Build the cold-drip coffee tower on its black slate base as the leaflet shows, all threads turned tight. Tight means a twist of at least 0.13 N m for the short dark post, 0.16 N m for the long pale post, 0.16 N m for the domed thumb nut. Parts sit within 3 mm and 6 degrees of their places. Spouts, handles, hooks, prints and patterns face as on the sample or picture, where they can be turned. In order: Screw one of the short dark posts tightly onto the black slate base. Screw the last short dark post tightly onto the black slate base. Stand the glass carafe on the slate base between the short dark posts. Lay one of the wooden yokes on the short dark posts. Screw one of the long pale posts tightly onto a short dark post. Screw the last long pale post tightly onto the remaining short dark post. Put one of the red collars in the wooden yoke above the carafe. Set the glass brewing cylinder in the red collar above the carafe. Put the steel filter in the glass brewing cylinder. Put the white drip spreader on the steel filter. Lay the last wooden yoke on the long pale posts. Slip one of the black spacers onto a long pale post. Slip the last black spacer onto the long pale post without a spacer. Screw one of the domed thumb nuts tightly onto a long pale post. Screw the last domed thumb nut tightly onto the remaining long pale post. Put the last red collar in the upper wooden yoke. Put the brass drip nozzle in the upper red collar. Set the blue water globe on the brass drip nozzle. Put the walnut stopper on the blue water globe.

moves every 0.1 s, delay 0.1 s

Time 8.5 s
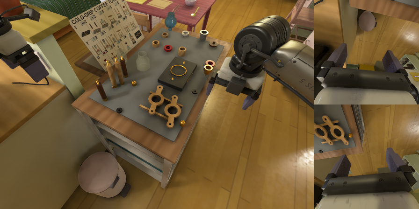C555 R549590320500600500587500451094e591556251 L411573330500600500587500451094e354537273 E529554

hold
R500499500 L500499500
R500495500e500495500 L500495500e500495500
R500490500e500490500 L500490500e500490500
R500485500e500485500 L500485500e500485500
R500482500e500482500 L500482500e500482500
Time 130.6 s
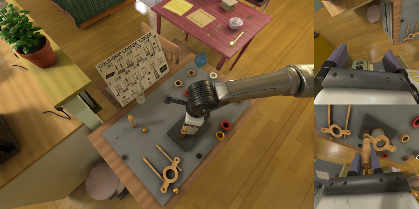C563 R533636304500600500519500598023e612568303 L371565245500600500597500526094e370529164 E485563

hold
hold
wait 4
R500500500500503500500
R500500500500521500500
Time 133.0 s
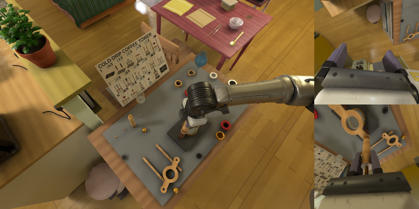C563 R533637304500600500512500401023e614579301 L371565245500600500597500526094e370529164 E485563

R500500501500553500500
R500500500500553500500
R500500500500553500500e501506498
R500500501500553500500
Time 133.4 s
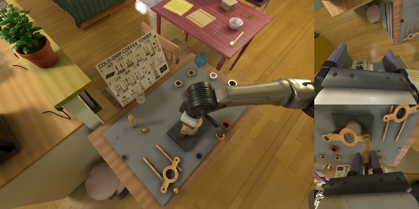C563 R533637304500600500439500421023e614582300 L371566245500600500597500526094e370529164 E485563

R500500501500553500500
R500500500500552500500
R500500501500552500500e501506498
R500500501500553500500
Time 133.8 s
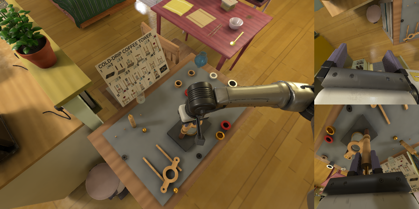C563 R533638304500600500401500487023e614586299 L371566245500600500597500526094e370529164 E485563

R500500500500553500500
R500500500500553500500
R500500500500553500500e500506498
R500500500500553500500
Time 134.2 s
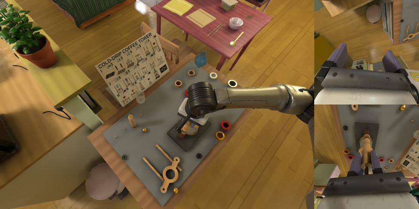C563 R533637304500600500420500560023e614589298 L371565245500600500597500526094e370529164 E485563

R500501500500549500510
R500501500500531500506
hold
R500501500500502500500
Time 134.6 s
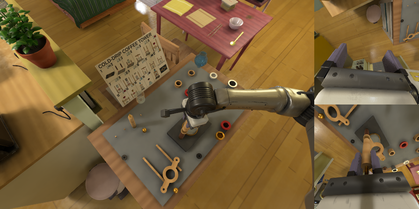C563 R533637304500600500473500596023e614591297 L371565245500600500597500526094e370529164 E485563

hold
R500500500
R500500500500496500500
R500500500500478500500
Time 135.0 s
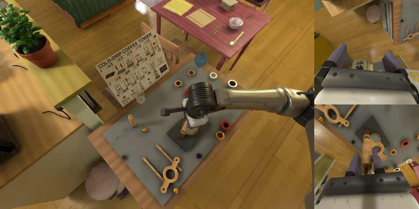C563 R533638304500600500475500597029e614592297 L371565245500600500597500526094e370529164 E485563

R500500500500458500500e500491503
R500499500500448500500
R500499501500446500500
R500500500500446500500
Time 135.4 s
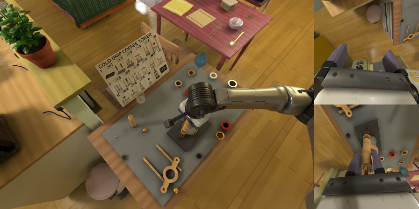C563 R533638304500600500431500572029e614589298 L371565246500600500597500526094e370529164 E485563

R500500500500446500500e500491503
R500500500500447500500
R500500500500447501500
R500500499500446500500
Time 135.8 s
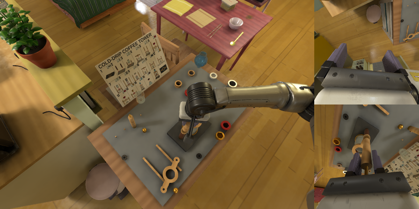C563 R533638304500600500400500501029e614586299 L371566245500600500597500526094e370529164 E485563

R500500500500446500500e500491503
R500500500500446500500
R501500500500447500500
R500500500500447500500
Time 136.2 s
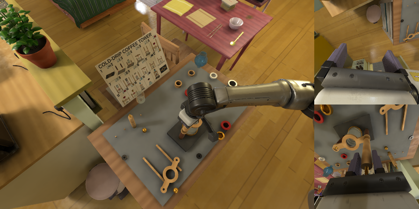C563 R533638304500600500429500429029e614583300 L371565245500600500597500526094e370529164 E485563

R499500501500446500500e499491503
R500500500500446500500
R500499500500446500500
R500500500499446500500
